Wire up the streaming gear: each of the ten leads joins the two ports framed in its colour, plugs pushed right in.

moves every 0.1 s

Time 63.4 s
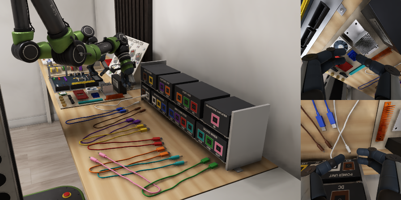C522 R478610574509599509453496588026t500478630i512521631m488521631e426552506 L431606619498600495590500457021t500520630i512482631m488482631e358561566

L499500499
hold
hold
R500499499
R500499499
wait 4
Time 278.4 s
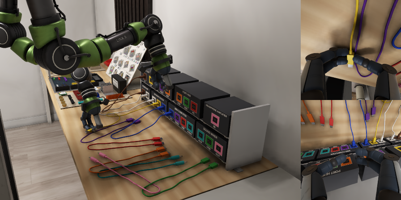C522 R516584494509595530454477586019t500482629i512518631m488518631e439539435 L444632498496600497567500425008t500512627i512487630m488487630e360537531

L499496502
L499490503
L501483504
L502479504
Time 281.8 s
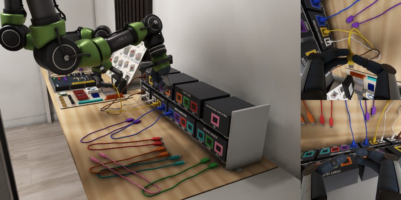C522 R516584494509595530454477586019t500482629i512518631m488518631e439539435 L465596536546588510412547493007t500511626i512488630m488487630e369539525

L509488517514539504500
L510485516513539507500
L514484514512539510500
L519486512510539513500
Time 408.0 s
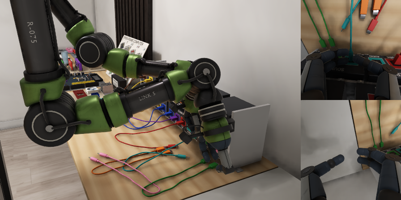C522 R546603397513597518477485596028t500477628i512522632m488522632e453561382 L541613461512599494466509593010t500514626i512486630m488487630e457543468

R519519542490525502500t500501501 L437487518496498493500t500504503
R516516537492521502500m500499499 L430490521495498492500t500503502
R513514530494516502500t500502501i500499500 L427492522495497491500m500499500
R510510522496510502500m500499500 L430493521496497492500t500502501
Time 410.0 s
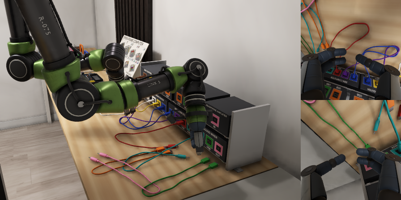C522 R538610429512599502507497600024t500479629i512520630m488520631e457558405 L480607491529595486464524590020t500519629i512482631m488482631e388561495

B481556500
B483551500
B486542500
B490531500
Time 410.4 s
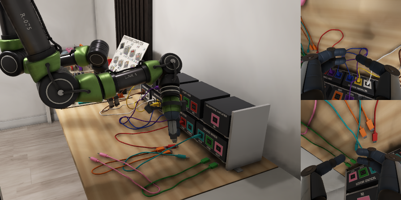C522 R523610445512599502507497600024t500479629i512520630m488520631e441558422 L465607507529595486464525590020t500519629i512482631m488482631e373561512

B494517500
hold
hold
hold
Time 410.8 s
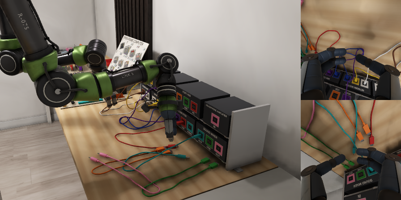C522 R522611446512599502507497600024t500479629i512520630m488520631e438558425 L464607508529595486464524590020t500519629i512482631m488482631e370561515

hold
hold
hold
hold
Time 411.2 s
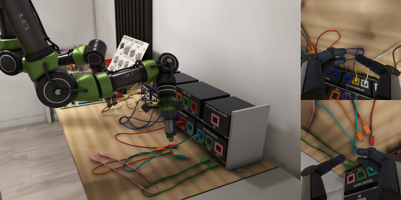C522 R521611447512599502507497600024t500479629i512520630m488520631e438558425 L464607508529595486463524590020t500519629i512482631m488482631e370561515

hold
hold
R509500503500501501500
R517501507500502502500
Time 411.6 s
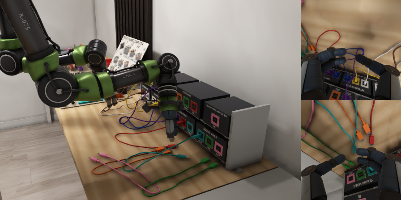C522 R522611447512599502508497600024t500479629i512520630m488520631e439558426 L464607508529595486464524590020t500519629i512482631m488482631e370561515

R523501510500503503500
R523501510500503502500
R516500506
hold
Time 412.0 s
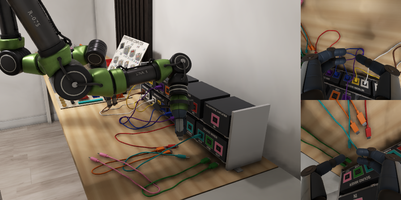C522 R530612450509600501511498599024t500479629i512520630m488520631e448555430 L464607508529595486463524590020t500519629i512482631m488482631e369561515

R502499500500500500500
hold
hold
hold
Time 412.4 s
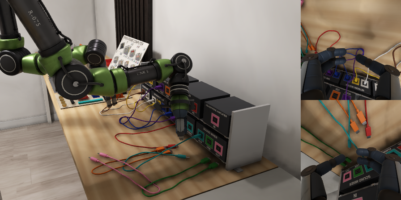C522 R530611450509600501511498599024t500479629i512520630m488520631e449554430 L463607508529595486464524590020t500519629i512482631m488482631e369561515

R497501505i500499500m500499499
R494502511500501500500
R490504518
R487507524m500499500
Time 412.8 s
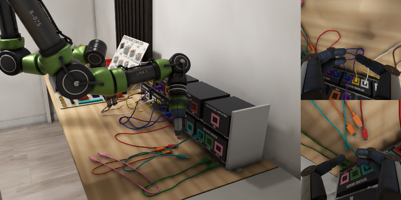C522 R529612453509600501511498599023t500479629i512519630m488520630e449554431 L464607508529595486463524590020t500519629i512482631m488482631e369561515

R486511526500501500500
R487516525500502501500
R491523517499504502500
R496529508498505503500
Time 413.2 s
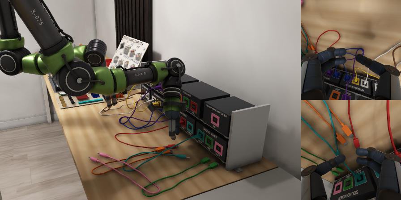C522 R525618461508600501514498599022t500479629i512519630m488519630e449553434 L463607508529595486464524590020t500519629i512482631m488482631e369561515

R500531498499504503500
R504527490499503502500
R508517480
R510508474
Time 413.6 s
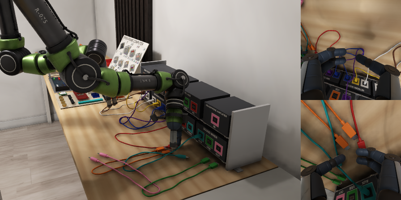C522 R527628458505600498518501598022t500480629i512519630m488519630e453551436 L464607508529595486464524590020t500519629i512482631m488482631e369561515

R510502474
R509500476
R507499482
R505500488500500500500t500500501
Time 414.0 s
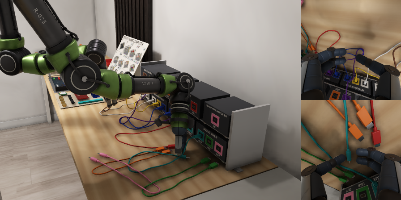C522 R530628450505600499518500598022t500480629i512519630m488519630e454552433 L464607508529595486464524590020t500519629i512482631m488482631e369561515

R502505493
R500510497
R499512499
R499511500
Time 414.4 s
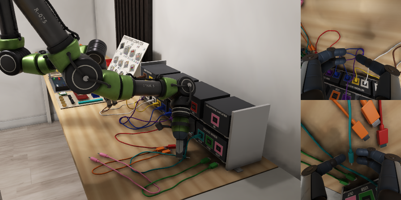C522 R530631449505600498518501598022t500480630i512519630m488519630e455551433 L464607508529595486463524590020t500519629i512482631m488482631e369561515

hold
hold
hold
hold
Rt500504501i500495500m500495500
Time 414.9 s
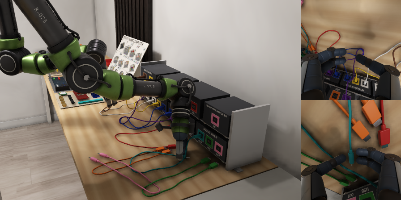C522 R530632449505600498518501598021t500481629i512519630m488519630e456551433 L463607508529595486464524590020t500519629i512482631m488482631e370561515

hold
R499501501
Rt500504501i500495500m500495500
R499501501t500504501i500495500m500495500
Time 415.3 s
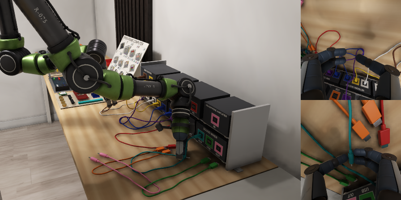C522 R531632449505600498518501598010t500486629i512513630m488513630e456551433 L464607508529595486464524590020t500519629i512482631m488482631e370561515

Rt500504501i500495500m500495500
Rt500500501i500499500m500499500
Rt500505498i500496498m500496498
Rt500510494i500493496m500493496
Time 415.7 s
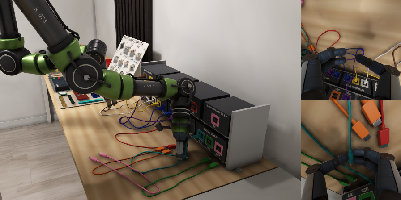C522 R531632449505600498518501598007t500487629i512511631m488511631e456551433 L463607508529595486464524590020t500519629i512482631m488482631e370561515

Rt500513492i500490494m500490494
Rt500511493m500491495
hold
Ri500491496
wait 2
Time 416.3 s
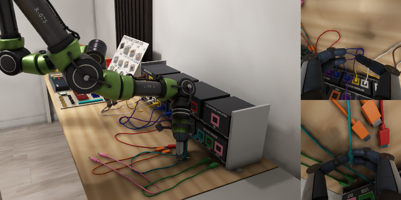C522 R531632449505600498518501598005t500489628i512511630m488510630e456551433 L464607508529595486464524590020t500519629i512482631m488482631e369561515

R498495500
R497490500500500499500
R493485505500498494500t500509495i500492496m500493496
R487482511500495490500t500507497i500494497m500494498
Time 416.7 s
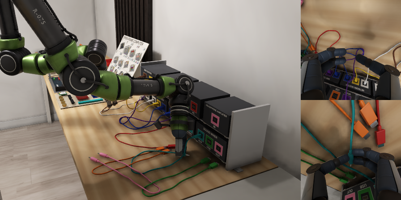C522 R530629450508600499517500599005t500489628i512511630m488510630e453552432 L464607508529595486463524590020t500519629i512482631m488482631e369561515

R481484522501490489500
R479486530503484489500t500507496m500494497
R480485534504479487500i500493497
R482480532506476485500
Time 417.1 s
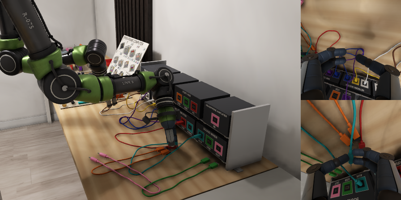C522 R523624460522597505497496600005t500488628i512511631m488510630e440557429 L463607508529595486464524590020t500519629i512482631m488482631e369561515

R488471523507474488500t500508495i500493496m500493496
R495464515507474495500
R505470517505474503500t500509495i500492496
R512483523502474510500t500507496i500493497m500494497
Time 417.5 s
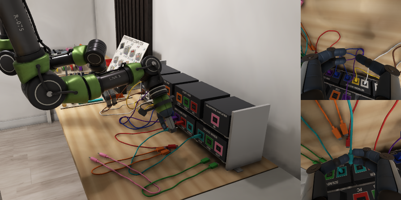C522 R522613467523595519467489594005t500489628i512511631m488510630e431560424 L463607508529595486464524590020t500519629i512482631m488482631e370561515

R516502524499478514500
R517515518497482514500
R516518511498489510500i500493496
R514514507499495505500t500509495i500492495m500493496
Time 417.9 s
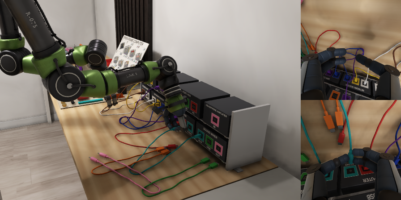C522 R528618474504598520451485586005t500488628i512511631m488510630e442556431 L464607508529595486463524590020t500519629i512482631m488482631e370561515

R508507504t500510494i500491495m500492496
Rt500507496i500493496m500494497
R500500500
hold
hold
